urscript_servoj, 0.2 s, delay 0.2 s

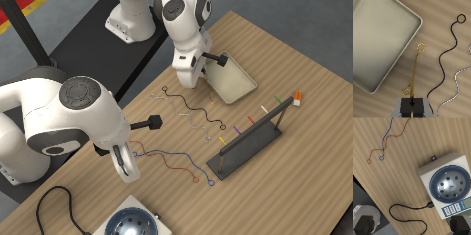R joints 84 -50 -53 132 -39 78 -185, 482 -245 355, 9 9 -99, 79 -61 2, 80. L joints 106 -50 -81 149 -82 60 -89, 470 173 141, 32 5 -95, 17 -99 0, 2. Camera 782 -449 1162, -26 37 -89, 86 51 -4
servoj([1.4652, -0.8766, -0.9212, 2.2958, -0.6720, 1.3675, -3.2262]) # right
rq_move(0) # right
servoj([1.8579, -0.8731, -1.4064, 2.5940, -1.4227, 1.0401, -1.5499]) # left
rq_move(249) # left

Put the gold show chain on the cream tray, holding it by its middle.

servoj([1.4652, -0.8761, -0.9202, 2.2964, -0.6727, 1.3671, -3.2256]) # right
servoj([1.5821, -0.9191, -1.1487, 2.6961, -1.5505, 1.0829, -1.5412]) # left
rq_move(246) # left
